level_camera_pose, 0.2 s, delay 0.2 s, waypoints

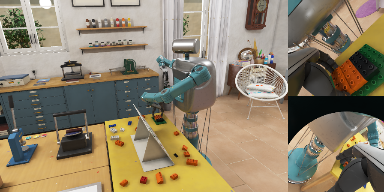R 207 465 1902, -1 100 0, 26 0 -97, 96, tips 15 -12 123, 21 106 124, 4 106 125. L 93 722 1515, 1 100 0, -97 1 -24, 59, tips 15 -9 124, 21 -83 125, 4 -83 125. Base. Camera 756, -2 33 95, 100 5 0
R552616726499600500526500403096t500500500i500500500m500500500 L523681629501600500403501476059t500500500i500500500m500500500 B500500500

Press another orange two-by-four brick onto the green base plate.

L523681629500600500403500475044t501484499i499510500m500505499
